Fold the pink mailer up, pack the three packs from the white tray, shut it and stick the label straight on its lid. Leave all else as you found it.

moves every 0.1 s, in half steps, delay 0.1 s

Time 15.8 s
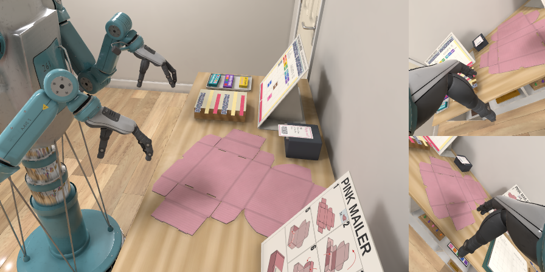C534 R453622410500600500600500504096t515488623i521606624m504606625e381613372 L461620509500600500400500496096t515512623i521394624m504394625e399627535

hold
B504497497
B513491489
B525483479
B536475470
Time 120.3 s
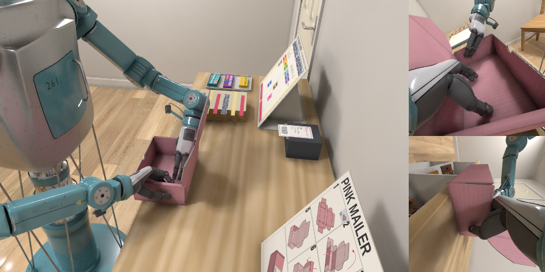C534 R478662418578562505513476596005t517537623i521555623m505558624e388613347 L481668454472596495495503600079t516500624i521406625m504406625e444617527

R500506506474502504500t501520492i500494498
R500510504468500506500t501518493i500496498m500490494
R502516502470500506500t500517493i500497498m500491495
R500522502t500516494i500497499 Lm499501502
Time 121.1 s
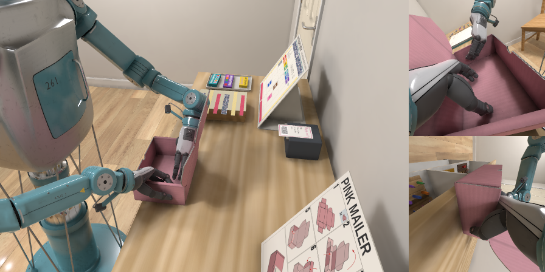C534 R478664418577563492514496599005t512536623i521555624m505555622e389616350 L481668454472596495495503600080t516500624i521406625m504406625e444616527

R500540498t505517494i500495498m499499501
R498540496500500502500t505517494
hold
hold
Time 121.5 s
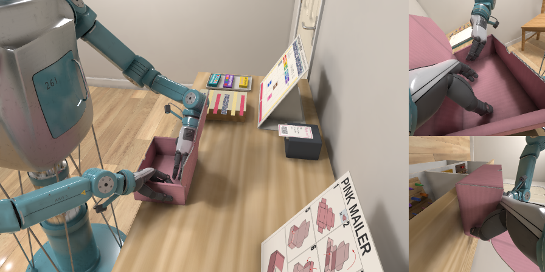C534 R478665418576565493515493599005t510535623i521554623m504556623e390615350 L481668454472596495495503600080t516500624i521406625m503406625e444616527

Lm500500501
hold
R500530496t503509498i500498499m500499500 L494518506508504498500
R498524496494500498500t501500500i500500501m500499500 L492518508508506486500
R498516498492500498500t500499500i500501500m500501500 L488518508506508478500m500501501
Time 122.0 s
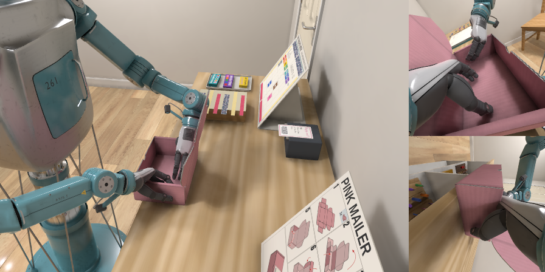C534 R478665418575565493515494599005t510535623i521554623m504556624e390616350 L481668454475597496496503600080t516500624i521406625m504405625e443617529

R498508498492500498500t500498500i500502500m500502500 L486518510506510476500
R498502498t500498500i500502500m500503500 L486518510506510476500m501502501
R496496498494502498500t500498500i500503500m500504500 L486518510506510476500t499501500
R496482500496502506500t502492500i500510501m500510501 L488518510504508482500t498502500m502503501
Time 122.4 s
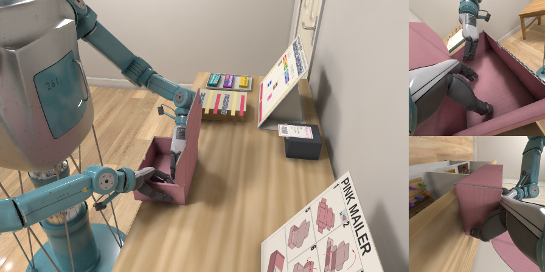C534 R478665418575565490515497599011t510532624i521557624m504558624e389616351 L480668455494600498502502600079t517499624i521406625m503404625e440619534

R498462500500500520500t504487500i500517501m500515501
R500450498504500530500t504483500i500522501m500515501 Lt498503500m502504501
R500444498506500536500t503481501i500522501m500517501 Lt498504499
R500444498505500540500t502481501i500521501m500518501
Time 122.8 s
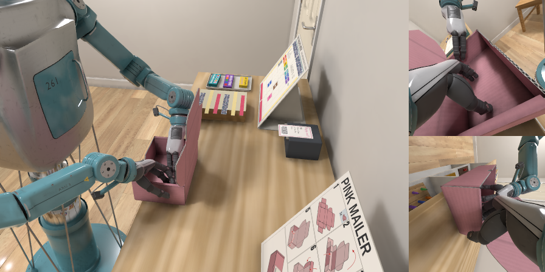C534 R477657418565576490516499599042t514518624i521576625m504573625e398608346 L480668455500600499504501600078t516499625i521406625m504405626e439619535

R500444494505500540500t501484500i500515500m500519500 L496518508t497504499
R496452484512500538500e528458482 L496518508504502500500t498503500m502504500
R490462464518500534500
R485476444524500530500i500501500
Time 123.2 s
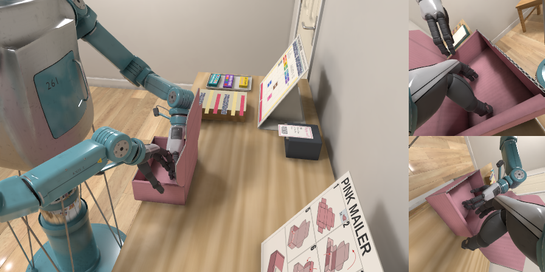C534 R475646416542591496516497599078t515500624i521594625m504593625e404599341 L480668455501600498504502600081t515501624i521406625m504405626e439619535

R483486432530502526500
R483492426532504522500
R483496424532504522500
R485498422532504522500 Lm500503500
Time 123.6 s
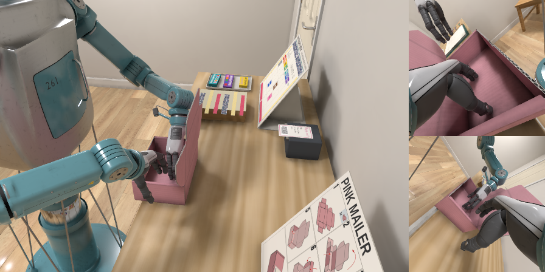C534 R470643402525596515520480596080t515499624i521594625m504594625e395592334 L479668455501600499505501600080t515501625i521406625m505406625e439619535

R491498422534504522500 Lt499502499
R521498430530504518500 Lm500503501
R565502447522502510500
R592504469516500504500 Lt500502500m500502501
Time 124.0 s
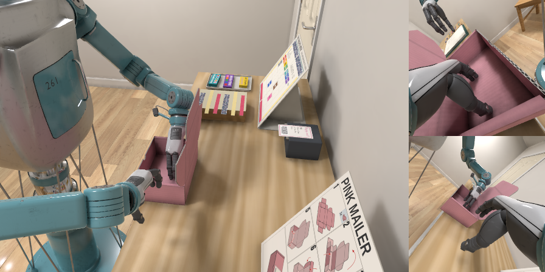C534 R472642387513593536526462589080t515499624i521594625m504594625e397595336 L479669455501600499505501600080t514501624i521406625m505406625e439619535

R600508491512498500500 Lt500501500
R584506517508496498500
R551506547506492498500 Lm499502501
R525504550504492498500 Lt501501500
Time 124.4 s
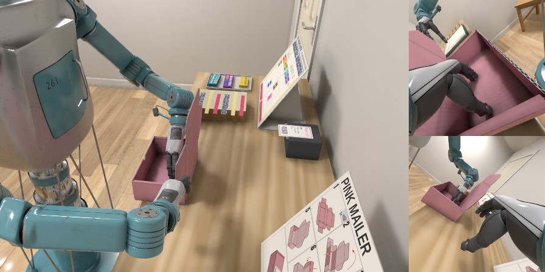C534 R490643387512589545524454585080t515499624i521594625m504594625e414599348 L479668455501600499505501600080t514501624i521406625m505406625e439619535

R510502528
hold
hold
hold
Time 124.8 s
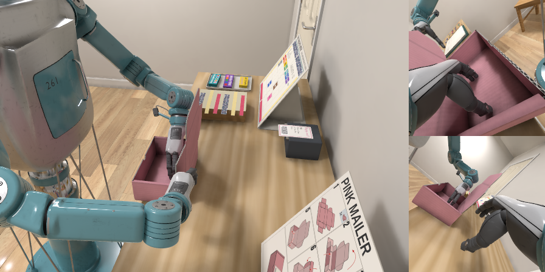C534 R491643393511588546521453585080t515499624i521594625m504594625e415600349 L479668455501600499505501600080t514501624i521406625m504406625e439619535

hold
R502504502 Lm499501501
R502506500 Lt502501500
hold
hold
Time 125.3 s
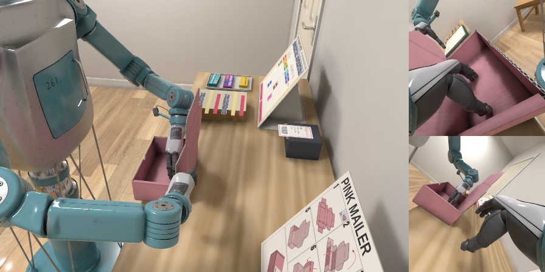C534 R491644393511588546521453585080t515499624i521594625m504594625e415600350 L479668455501600499506501600080t514501624i521406625m504406625e439619535

hold
R480500512500492500500e490496488
R456500521500486500500
R444500535500488500500
R443498547 Lt503501500
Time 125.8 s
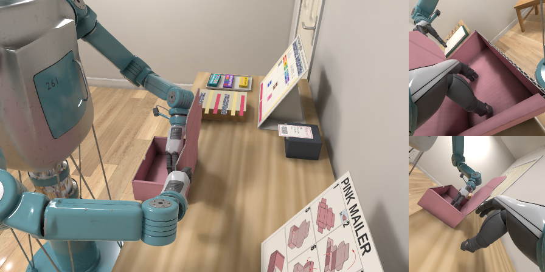C534 R485644396509588546516453587080t515499624i521594625m504594625e411601346 L479668455501600499506501600080t514501624i521406625m504406625e439619535

R451500563500508500500
R465500574500520500500
R483500572500528502500i502505499 Lm499500501
R495500564502532502500e478500492
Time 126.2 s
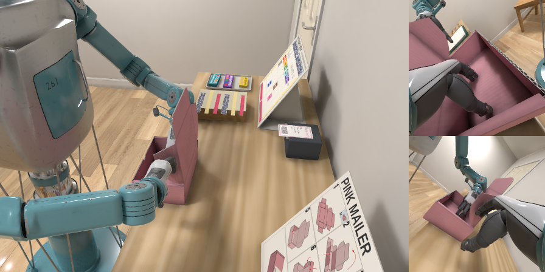C534 R476644408513588545524453585078t515499624i521593625m503591625e401602342 L479668455501600499506501600081t515502624i521406625m504408625e439619535

R505504558502534500500i500501500e488496494 Lt502498501
R513502544500534498500m501505500e498492494 Lt501497501m500496502
R522500532500534500500m501505500e508490496
R526500524500530500500m501505500 Lm500495501
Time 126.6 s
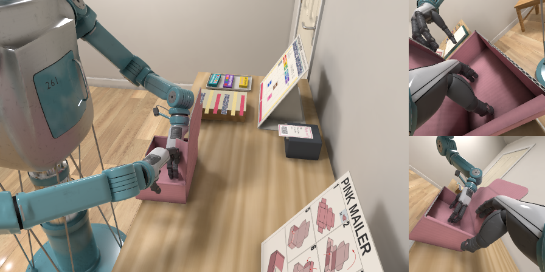C534 R478644419523588541544453576080t515499624i521595625m504593625e400601341 L479668455501600499505501600080t516503624i521406625m504409625e439619535

R530498512500518500500 Lt500497500
R532498502500508500500 Lm500494501
R524500496m499504500 Lt500497500
Lm500494501
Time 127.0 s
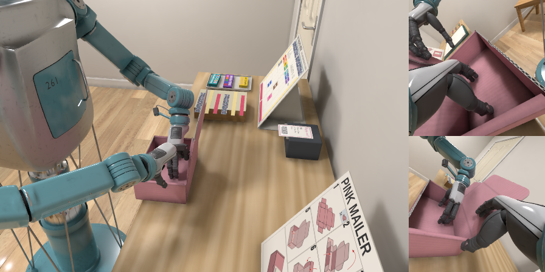C534 R484644421528588538553453571081t515499624i521595625m506594625e403600342 L480668456501600498505501600080t516502624i521406625m504408625e439619536

R504502498 Lt499496501m500493501
Rm498503500
hold
Rm498503500 Lm500493501
Rm498503500 Lm500492501
hold
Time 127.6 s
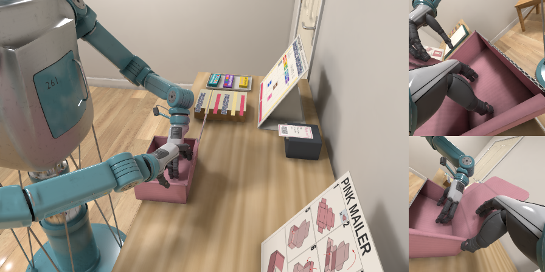C534 R484644421528588538553453571081t515499624i521595625m504595625e403600342 L480668456501600499505501600080t516501625i521406625m504407625e439619536

Lt498497500
Rm498502500 Lm500492500
Lt498497500m500491500
hold
hold
Lt498497500
hold
Lm500494501
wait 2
Lm500495501
hold
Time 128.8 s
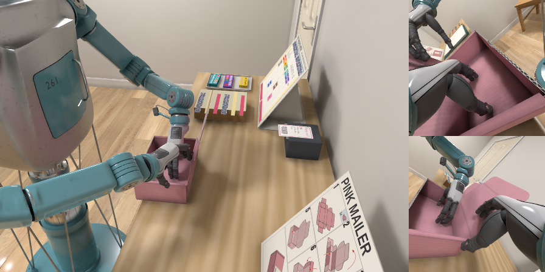C534 R484644421528588538553453571081t515499624i521595625m504595625e403600342 L480668456501600499505501600081t515501624i521406625m504405625e439619536

Rm499501500
hold
Lm500495501
Lm500496501
hold
R494502492500494500500 Lt497497500
R476502486500482500500 Lm501496501
R466504476500470502500
R468502466500464502500 Lt497496500
